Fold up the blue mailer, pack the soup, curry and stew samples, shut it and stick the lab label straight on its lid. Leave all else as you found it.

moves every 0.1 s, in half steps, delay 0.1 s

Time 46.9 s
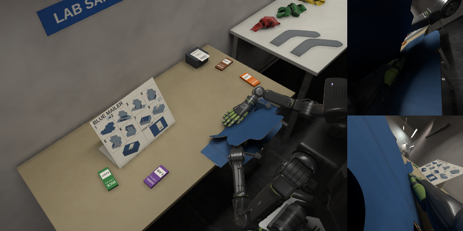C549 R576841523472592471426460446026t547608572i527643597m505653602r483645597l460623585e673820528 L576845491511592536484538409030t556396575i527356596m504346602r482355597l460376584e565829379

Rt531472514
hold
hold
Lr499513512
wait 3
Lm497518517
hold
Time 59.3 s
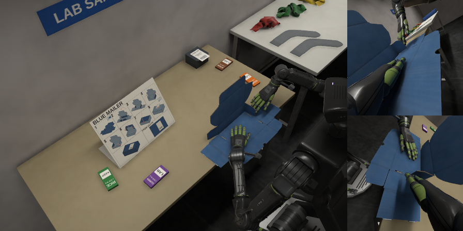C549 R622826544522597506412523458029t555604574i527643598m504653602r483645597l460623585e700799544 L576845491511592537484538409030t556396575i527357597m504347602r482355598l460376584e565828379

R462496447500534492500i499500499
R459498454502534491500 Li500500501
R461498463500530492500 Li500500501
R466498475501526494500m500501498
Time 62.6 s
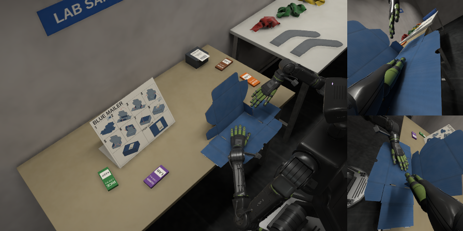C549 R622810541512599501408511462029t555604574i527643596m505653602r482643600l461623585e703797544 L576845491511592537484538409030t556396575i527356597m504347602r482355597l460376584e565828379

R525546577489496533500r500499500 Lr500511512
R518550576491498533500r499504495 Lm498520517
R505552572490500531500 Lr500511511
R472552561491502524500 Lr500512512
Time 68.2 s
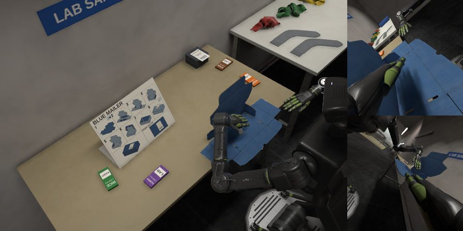C549 R663839541460589479421455459030t555604574i527643596m505653602r483642602l461623585e747806507 L566821496502600502431502428027t556396575i526359600m504350606r483355597l460377586e542807413

Lm500497496
hold
Lt502501500
Lt517516510i499506506m500502501r500502502
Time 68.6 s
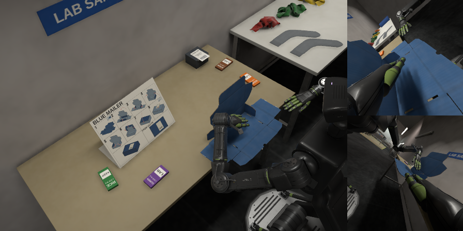C549 R664839541460589479421455459030t555604574i527643596m505653602r483642602l461623585e747806507 L566822496502600502431503428027t556396575i526359600m504350607r483355597l460377586e542807413

Lt522544528i497519516m500516511r501509509l501503503
Lt503573543i496528520m500530516r503517515l505507508
Lt461589540m500533513r504529519l509513513
Lt442574522i498515507m500525506r503522513l510515513
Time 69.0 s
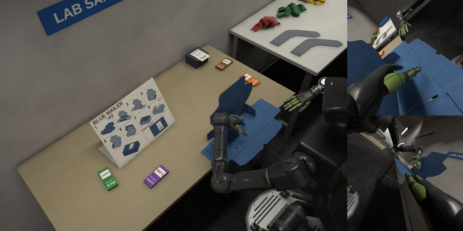C549 R664839541460589479421455459030t555604574i527643596m505653602r483642601l461623585e747806507 L566822496502600502431503428070t563468619i522386621m504380623r485374614l466384594e542807413

Lt458542505m500514502r502515507l506510508
Lt477519497r501510503l503505504
Lt490507498
hold
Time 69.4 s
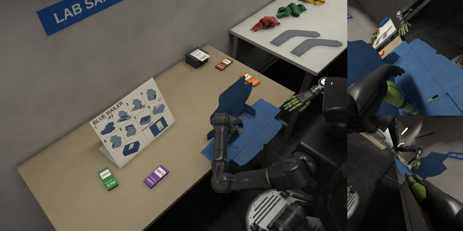C549 R664839541460589479421455459030t555604574i527643596m505653602r483642601l461623585e747806507 L566822496502600502431503428096t517511624i521394624m504394625r487392621l471395602e542807413

R499502494 L500500498
R502514481498502502500 L500504498
R507528466497504505500 L498512498
R509546447496506509500 L496518501
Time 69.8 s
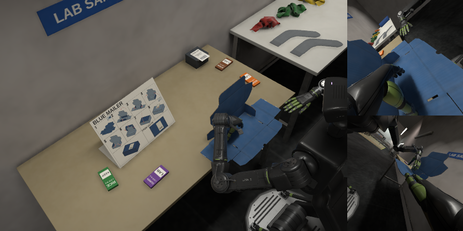C549 R664843538458588479421453461030t555604574i527643596m505653602r483642601l461623585e747808503 L566823496502600502431503428096t515512623i521394624m504394625r487393621l472395602e542807412

R506558435496506511500 L496524501
R498558441496506509500 L498528500
R484548454495506507500e495524456 L498528498
R471538461497506505500e490520472 L498526498
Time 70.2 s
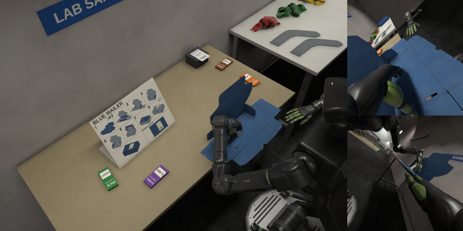C549 R663855525450584478423446466030t555604574i527643596m505653602r483642601l461623585e747815489 L565829497502600502431503428096t515512623i521394624m504394625r487393621l472395602e544809411

R459530460499504504500e487522476 L500522498
R442516449500500502500 L500522498
R430504441500496500500 L498522498m499499501
R425498436 Lt501498501
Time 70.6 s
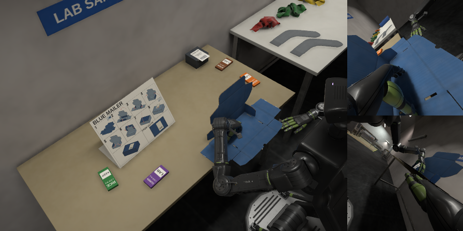C549 R653859516449583478424444467030t555604574i527643596m505653602r483642601l461623585e745819486 L566829497502600504431504428096t514514622i521394624m505395625r487393621l472395602e544810411

R423498435500496500500
R423498435r500499500 Lt501497501m499498501
R423496435500496500500r500503496
R422496433 Lt501497501m498498501
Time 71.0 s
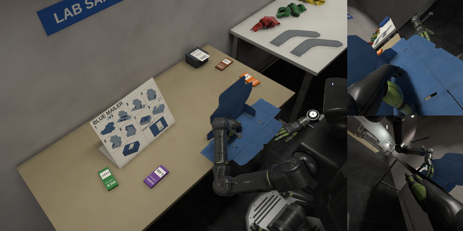C549 R635859499450583477425445465030t555604574i527643596m505653602r483640603l461623585e738826484 L566829497502600504431504428096t515514622i521394624m505394625r487393621l472395602e544810411

R427498438498496502500
R442498451 Lt501496501
R458498468500498500500 Lm498498501
R478498484
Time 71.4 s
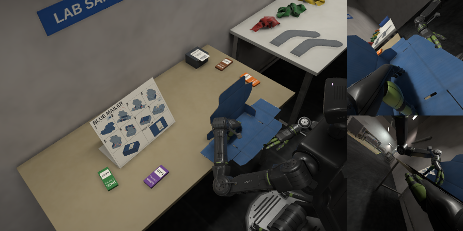C549 R622859488450583475426444463030t555604574i527643596m505653602r483642601l461623585e730831483 L566829497502600504431504428096t515513622i521394624m504394625r487393621l472395602e544810411

hold
Lt502495502
Lm498498501
hold
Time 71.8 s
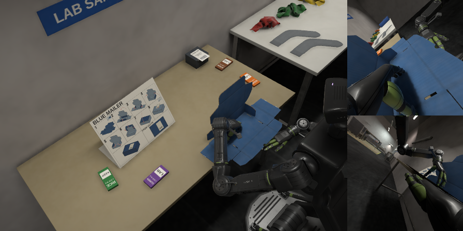C549 R621859487450583475426444463030t555604574i527643596m505653602r483642601l461623585e729832482 L565829497502600504431504428096t515513623i521394624m504394625r487393621l472395602e544810411

hold
R499502504
R497504505 Lm497498501
R497502505
hold
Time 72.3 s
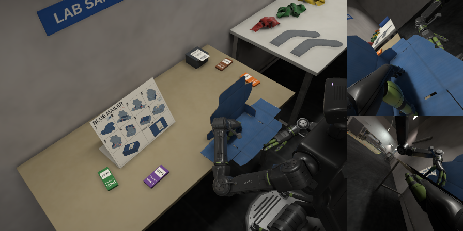C549 R621859488450583475426444463030t555604574i527643596m505653602r483642601l461623585e729832483 L565829497502600504430504428096t515513623i521394624m504394626r487393621l472395602e544810411

Lt502495502
hold
L498524500
L498528500
hold
L498530500
Rr500499500 Lm497497500
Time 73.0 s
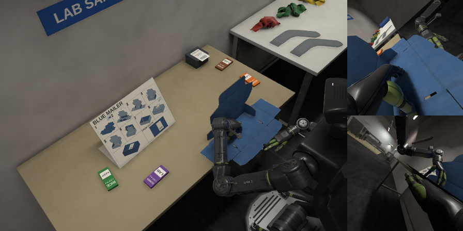C549 R621859488450583475426444463030t555604574i527643596m505653602r483642601l461623585e729832483 L565829497502600504430504428096t515512623i521394624m504394626r487393621l472395602e544810411

Rr499503496
hold
hold
hold
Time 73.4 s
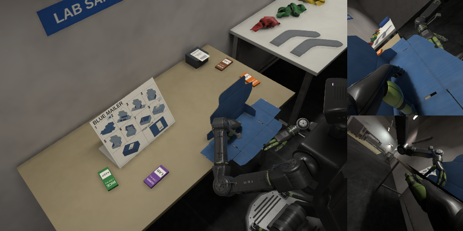C549 R621859488450583475426444463030t555604574i527643596m505653602r482642602l461623585e729832483 L565829497502600504430504428096t515513623i521394624m504394625r487393621l472395602e544810411

R501492494r500503496
R505482487 Lt502494502
R508464488500500498500
R505446493501500496500
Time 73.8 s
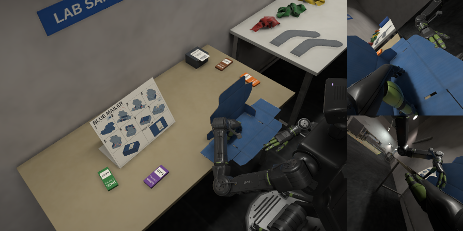C549 R622856486450583475426444463030t555604574i527643596m505653602r483642601l461623585e730831482 L565829497502600504430504428096t515513623i521394624m504394625r487393621l472395602e544810411

R500436502504500489500
R497428513505498485500l500501499e483500545
R492426520500498482500l500502498e462506561 L500530498m497497501
R487430523493496477500e447508579
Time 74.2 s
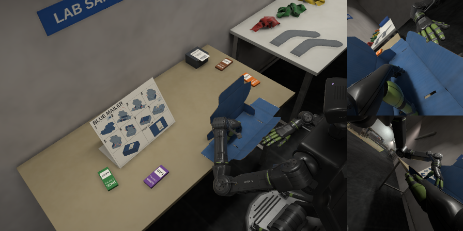C549 R623843486459588476421452462030t555604574i527643596m505653602r483642601l461620588e730830488 L565829497501600504431504428096t516512623i521394624m502393625r487393621l472395602e544810411

R483438524482494473500 Lm500498501
R483448524474494473500l497504496 Lt501495501
R481458525468496474500l496504495 Lm501498501
R479464525464498475500l496504495 Lm502498501
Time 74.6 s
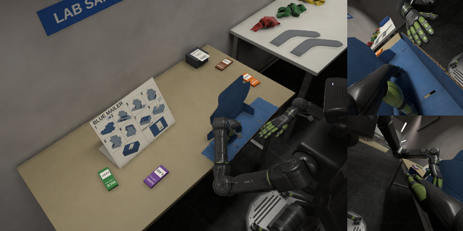C549 R621831490479590461414464464030t555604574i527643596m505653602r483642601l463620589e717831505 L565829497501600504431504428096t515512623i521394624m501393625r487393621l472395602e544810411

R477470525462498474500l495506493
R477476527462498474500l495505493 Lt501496502m503499501
R476482530464498475500l494505493
R475490528464500477500l494504494 Lm503500500
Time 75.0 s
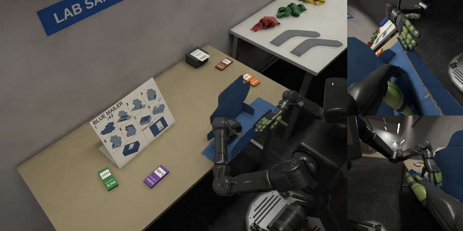C549 R618825494497578438408473470030t555604574i527643596m505653602r483642601l462623585e705829516 L565829497501600504431504427096t516512623i521394624m502392625r487393621l472395602e544810411

R476502523474500483500 Lt500496501m503500500
R481514518483500489500 Lm504500500
R488520513l495501497 Lm504500501
R491520508497502497500l494501498 Lt499496501
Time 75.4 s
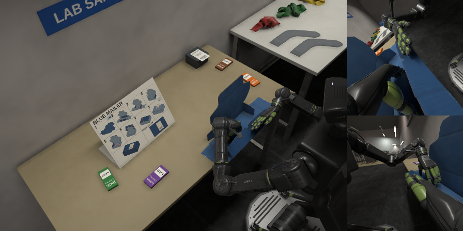C549 R615824497505567426406477473030t555604574i527643596m505653602r483642601l463626582e698829518 L565829497501600504432503427096t516512623i521394624m503393625r487393621l472395602e544810411

R491516506l493500500
L499532496t499495501
Rl489497501
Rl488497502 Lm504501502
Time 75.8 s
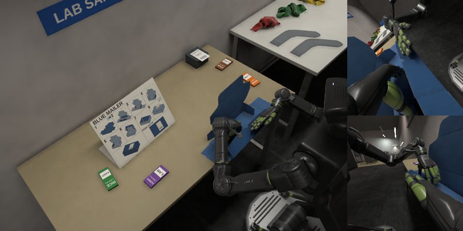C549 R615826497504567426407476473030t555604574i527643596m505653602r483642601l465626581e699829518 L565829497501600504432503427096t516513623i521394624m503393625r487393621l472395602e544810411

Lt499494502
Rl487497501 Lt499493502
Rl489497501 Lt499492502m504502502
Rl488497502
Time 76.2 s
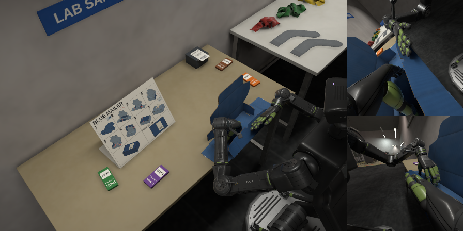C549 R615826497503568426407475473030t555604574i527643596m505653602r483642601l464625582e699829518 L565829497501600504432504427096t516512623i521394624m504392625r487393621l472395602e544810411

Rl488497501
Rl487496503 Lt499492502
Rl487496502 Lm503503501
Rl486495502 Lt498494501
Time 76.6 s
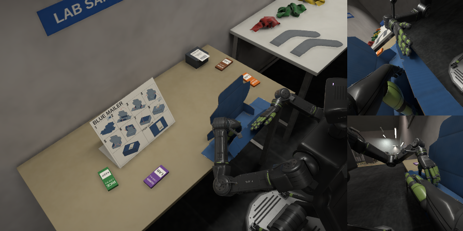C549 R615825497503568426407475473030t555604574i527643596m505653602r483642601l463624584e698829518 L565829497501600504432504427096t516512623i521394624m504392625r487393621l472395602e544810411

Rl485496501
Rl485495501 Lt498495500m503504501
Rl485496500
Rl485496500
Rl485496499 Lt497495501
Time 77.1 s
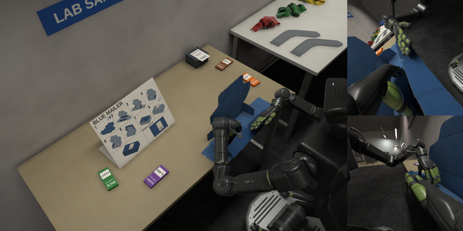C549 R615825497503568427407474473030t555604574i527643596m505653602r483642601l461623585e698829518 L565829497501600503432503427096t516512622i521394624m504392625r487393621l472395602e544810411

Rl485496499 Lm503506502
Rl485496498
Rl485497498 Lm503506502
Rl486497497
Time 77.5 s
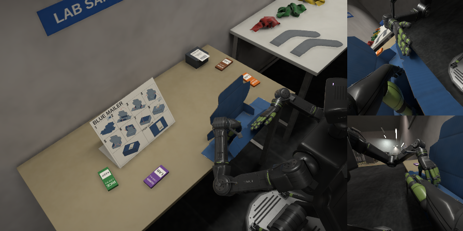C549 R615825497503568427407474473030t555604574i527643596m505653602r483642601l460624584e698829518 L565829497501600504432503427096t516513622i521394624m504392625r487393621l472395602e544810411

Rl486497497 Lt497494501m503506502
Rl486497498
Rl486496500
Rl486496502 Lm503507502
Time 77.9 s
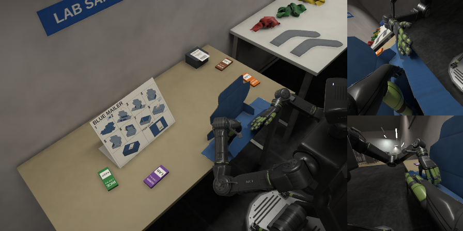C549 R615825497503568427407474472030t555604574i527643596m505653602r483642601l460624581e698829518 L565829497501600504432503427096t516513622i521394624m504392625r487393621l472395602e544810411

Rl486495502
Rl486495502 Lt496495501m503508502
Rl486495502
Rr500499500l486495503
Rr500503496
L499532494m504508503
hold
R495516507l486494503 Lt496493501
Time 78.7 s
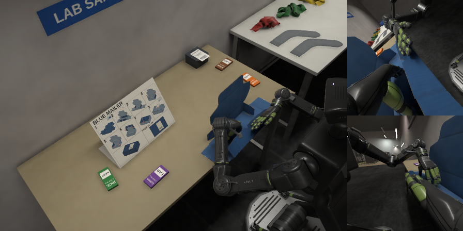C549 R615825497503568427408474472030t555604574i527643596m505653602r483641602l460624583e698829518 L565829497501600504432504427096t515513622i521394624m504393625r487393621l472395602e544810411

R493520508 Lt496494501
R491524508
R492530510 Lm504509502
R492534510l485494503
